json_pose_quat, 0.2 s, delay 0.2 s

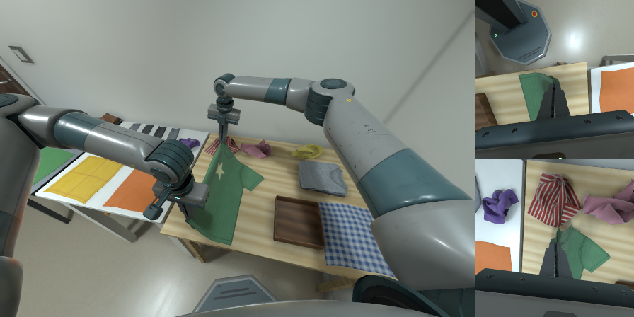R 729 -2 169, 4 11 -99, -31 -94 -12, 4. L 369 119 171, 2 7 -100, 31 95 8, 4. Base. Camera 136 -8 664, 68 -8 -73, -11 -99 0
{"right": {"position": [0.729, -0.002, 0.169], "rotation": [0.060, -0.986, 0.159, -0.009], "gripper": 0.004}, "left": {"position": [0.369, 0.119, 0.171], "rotation": [0.006, 0.156, 0.987, 0.038], "gripper": 0.004}, "base": [0.000, 0.000, 0.000]}

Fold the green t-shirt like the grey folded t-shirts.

{"right": {"position": [0.730, 0.001, 0.178], "rotation": [0.069, -0.985, 0.158, -0.011]}, "left": {"position": [0.370, 0.121, 0.179], "rotation": [0.005, 0.156, 0.987, 0.044]}}
